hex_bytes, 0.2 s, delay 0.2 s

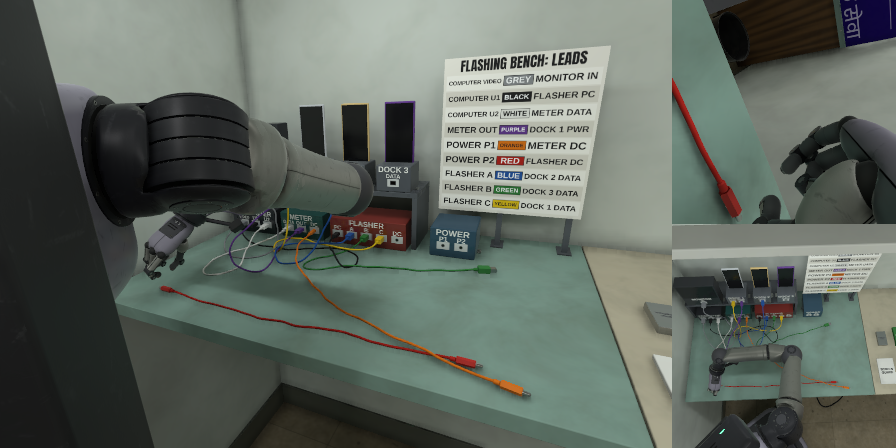R -353 315 664, -39 90 19, -44 0 -90, 12, tips 14 22 91, 14 57 92, 5 36 62, -8 34 55. Base. Camera 362, -2 33 95, 100 5 0

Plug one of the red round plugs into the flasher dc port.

8077E78A28047FF80DDD97FF80E800800800800800800800800800800800800800
